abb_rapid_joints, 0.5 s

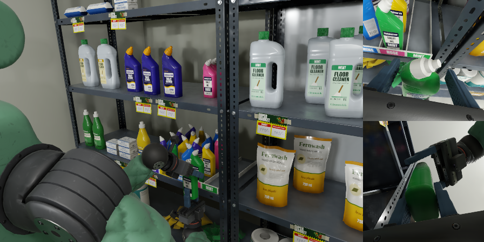R joints 23 28 -49 87 35 96 34, 682 -170 66, 0 0 100, -96 27 0, 36. L joints 32 4 -50 119 -2 -90 34, 693 -173 132, 75 -29 -59, -36 -93 0, 77. Torso joints 694. Base. Camera -236 -583 642, 86 41 -29, 41 -91 -6
T_ROB_R: MoveAbsJ [23.0,27.7,-48.8,86.9,35.1,96.4,34.3], vmax, fine, tool0;
T_ROB_R: g_MoveTo 35.9;
T_ROB_L: MoveAbsJ [31.9,3.6,-49.7,119.1,-1.8,-90.3,33.9], vmax, fine, tool0;
T_ROB_L: g_MoveTo 77.3;
Set_torso [693.8];
Set_base [0.0,0.0,0.0];

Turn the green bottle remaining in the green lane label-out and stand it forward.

T_ROB_R: MoveAbsJ [23.1,27.7,-48.9,86.9,35.2,96.4,35.1], vmax, fine, tool0;
T_ROB_R: g_MoveTo 26.2;
T_ROB_L: MoveAbsJ [31.9,3.6,-49.6,119.0,-1.7,-90.3,33.9], vmax, fine, tool0;
T_ROB_L: g_MoveTo 40.1;
Set_base [-0.1,0.0,0.0];
